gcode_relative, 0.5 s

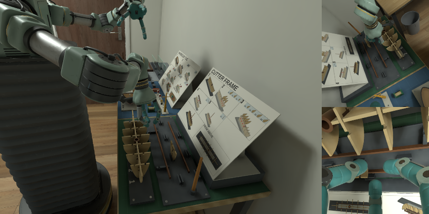R 448 -313 937, 17 -27 -95, 80 59 -2, 24, tips 0 -20 146, 17 10 146, -17 10 146. L 478 29 1272, -23 -83 -50, -96 28 -3, 142, tips 0 82 147, 71 -41 147, -71 -41 147. Base. Camera 249 -878 1367, 34 79 -51, 93 -36 7

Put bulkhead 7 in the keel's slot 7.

T1 G91 G1 X53.8 Y-55.6 Z-23.7 A-0.3 B-0.9 C-31.8 S24.2
